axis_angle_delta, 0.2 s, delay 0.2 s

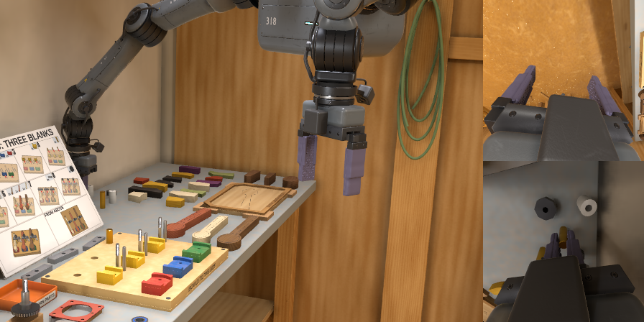R 282 -695 902, 0 0 -100, 57 -82 0, 15. L 317 378 1194, 0 0 -100, 0 -100 0, 94. Base. Camera 1069 1159 1456, -58 -78 -22, -81 59 4

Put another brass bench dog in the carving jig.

right position: 0.0 0.0 1.0; rotation: -0.89 -0.34 -0.29 0.1; gripper: 0.0
base: 0.0 0.0 0.0
